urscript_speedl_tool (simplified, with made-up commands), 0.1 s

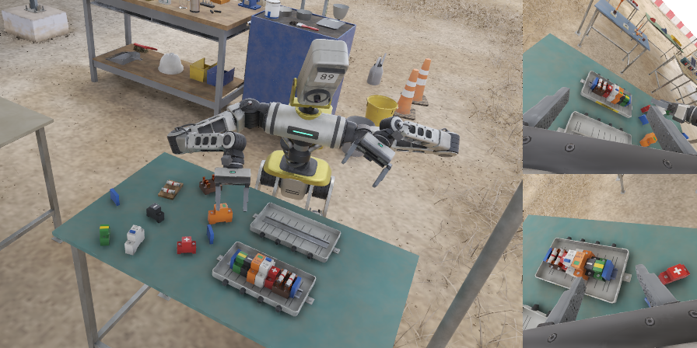R 15 887 1061, 6 70 -71, -100 7 -1, 72. L 404 756 1135, -53 43 -73, -84 -38 38, 110. Base. Camera 1067, 7 58 81, 99 -12 0

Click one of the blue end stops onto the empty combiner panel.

right: speedl(in_tool([-0.017, 0.022, 0.047, -0.55, -0.05, 0.34]), a=5)
right: rq_move(89)
left: speedl(in_tool([0.000, 0.000, 0.000, 0.00, 0.00, 0.00]), a=5)
left: rq_move(0)
set_base([0.000, 0.000, 0.00])
